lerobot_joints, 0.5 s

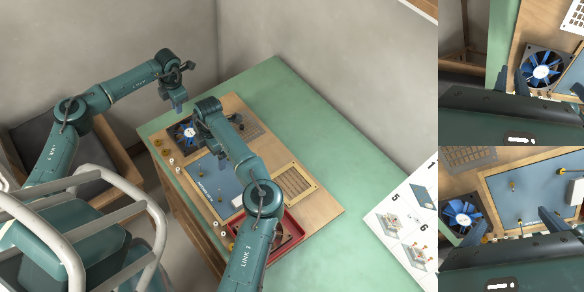R joints 92 -7 -97 52 -83 86 85, 524 76 892, -1 0 -100, -43 -90 0, 110. L joints 90 28 -93 50 -88 88 -4, 619 269 890, 0 0 -100, -43 -90 0, 16. Torso joints 334. Base. Camera 39 -272 1854, 45 30 -84, 51 -86 -3
{"right_j1.pos": 92.4, "right_j2.pos": -7.1, "right_j3.pos": -96.8, "right_j4.pos": 52.4, "right_j5.pos": -83.2, "right_j6.pos": 85.9, "right_j7.pos": 84.5, "right_grip.pos": 100, "left_j1.pos": 90.0, "left_j2.pos": 28.5, "left_j3.pos": -92.7, "left_j4.pos": 49.6, "left_j5.pos": -88.1, "left_j6.pos": 87.8, "left_j7.pos": -4.2, "left_grip.pos": 15, "t1.pos": 334.0, "forward.pos": 0.0, "left.pos": 0.0, "turn_left.pos": 0.0}

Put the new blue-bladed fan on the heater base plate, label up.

{"right_j1.pos": 89.8, "right_j2.pos": -8.3, "right_j3.pos": -98.1, "right_j4.pos": 50.1, "right_j5.pos": -84.3, "right_j6.pos": 83.8, "right_j7.pos": 83.0, "right_grip.pos": 100, "left_j1.pos": 87.8, "left_j2.pos": 30.1, "left_j3.pos": -93.2, "left_j4.pos": 52.7, "left_j5.pos": -89.2, "left_j6.pos": 84.8, "left_j7.pos": -2.1, "left_grip.pos": 15, "t1.pos": 334.0, "forward.pos": -0.1, "left.pos": 0.0, "turn_left.pos": 0.0}
